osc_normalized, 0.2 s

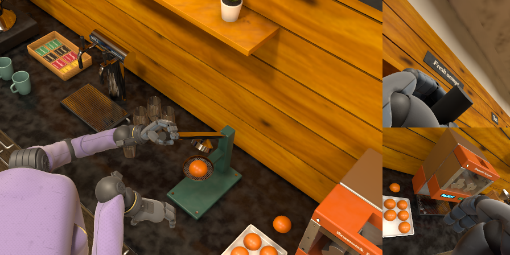R 414 10 544, 0 0 -100, 100 0 0, 83, tips 17 -11 104, 26 92 107, 7 92 107. L 471 311 519, 71 -70 1, -44 -46 -77, 6, tips 17 -32 103, 26 -54 106, 7 -54 106. Camera 439 -654 1715, 6 65 -76, 100 -5 4

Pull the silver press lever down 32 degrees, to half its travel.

[0.000, 0.000, 0.000, 0.000, 0.000, 0.000, -1.00, 0.000, 0.000, 0.000, 0.000, 0.000, 0.000, 0.000, 0.000, 0.000, -0.070, -0.075, -0.136, 0.075, -0.083, 0.003, 1.00, 0.000, 0.000, 0.000, 0.000, 0.000, 0.000, 0.000, 0.000, 0.000]
